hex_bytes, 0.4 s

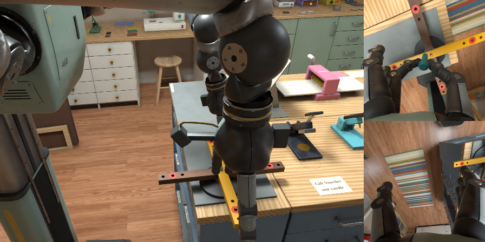R 78 340 306, 0 100 -1, -2 1 100, 126, tips 0 -75 145, 23 74 147, 0 74 147, -23 74 147. L 127 493 697, 25 97 -6, -29 2 -96, 7, tips 0 12 143, 23 -80 144, 0 -12 146, -23 -79 145. Base. Camera 1544, -1 54 84, 100 2 0

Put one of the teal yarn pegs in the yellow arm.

800800800800800800000800800800800800800800800800800800800957CA48917978089B5FFF800800800800800800800800800800800800800800800
